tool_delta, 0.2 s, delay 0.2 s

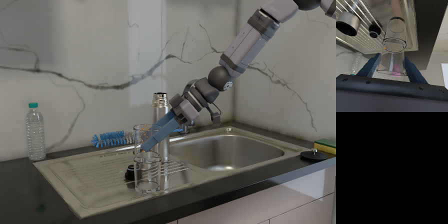R -62 288 964, -76 64 -7, 9 0 -100, 77. Camera 1286, 0 21 98, 100 0 0

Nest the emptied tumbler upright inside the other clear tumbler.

R507500506500500500484
